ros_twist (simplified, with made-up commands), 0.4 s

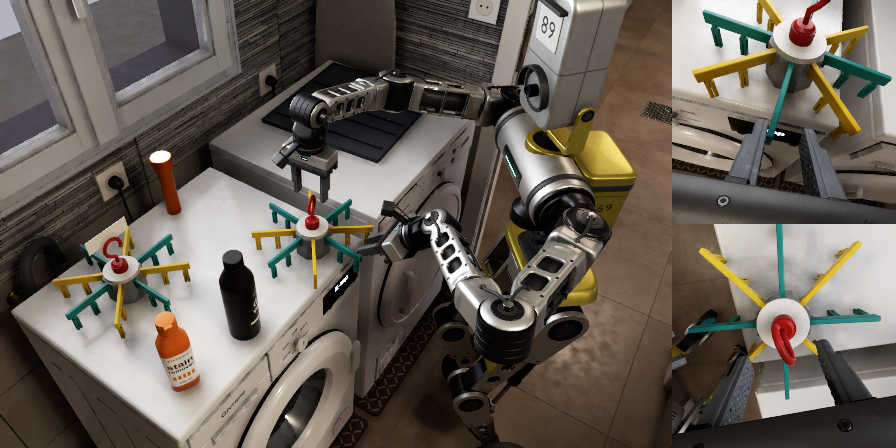R 542 -30 1103, 1 0 -100, 83 -55 1, 59. L 417 64 1018, 61 -44 -66, -59 -81 0, 30. Base. Camera 544 935 1915, -4 -72 -69, -100 6 0

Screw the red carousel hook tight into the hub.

right_twist: {linear: {x: 0.000, y: -0.002, z: 0.105}, angular: {x: 0.00, y: 0.00, z: 0.00}}
right_gripper: {position: 0.059}
left_twist: {linear: {x: -0.026, y: 0.020, z: 0.056}, angular: {x: 0.00, y: 0.00, z: 0.00}}
left_gripper: {position: 0.030}
cmd_vel: {linear: {x: 0.000, y: 0.000}, angular: {z: 0.000}}
